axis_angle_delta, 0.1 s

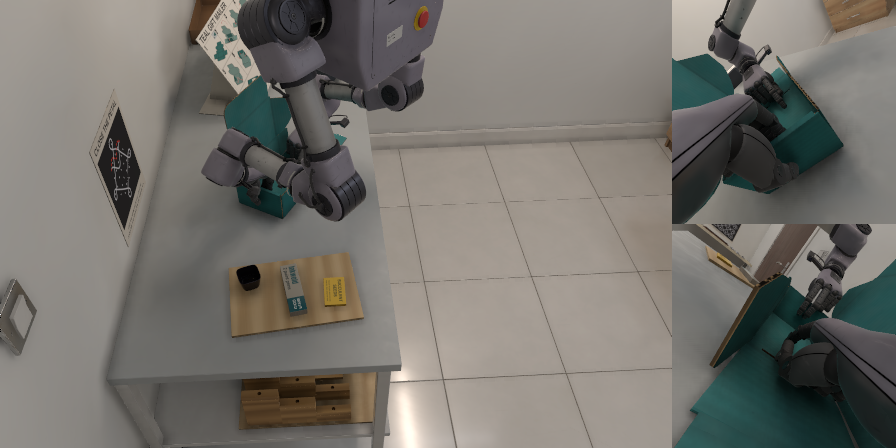R 264 -48 -15, -9 40 -91, -18 89 41, 0, tips 33 78 94, 26 110 121, 5 40 64, -11 38 59, -27 37 54. L 223 156 52, 5 -7 -100, -19 98 -8, 19, tips 15 -29 124, 22 -63 125, 5 -63 124, -12 -44 58, -27 -38 54. Base. Camera -653 885 1110, 45 -53 -72, -77 -64 -2

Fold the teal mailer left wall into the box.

right position: -0.1 0.0 -0.1; rotation: -0.98 -0.21 0.00 0.1; thumb: 0.0 -0.2 0.2; index: 0.0 -0.2 0.1; middle: 0.0 0.0 0.0; ring: 0.0 0.0 0.0; little: 0.0 0.0 0.0
left position: -0.2 -0.1 0.7; rotation: -0.32 0.94 0.09 2.3; gripper: 2.6; thumb: 0.0 0.3 0.0; index: 0.1 -0.4 0.1; middle: 0.0 -0.3 0.0; ring: 0.0 0.2 1.3; little: 0.0 0.0 0.4
base: 0.0 0.0 0.0
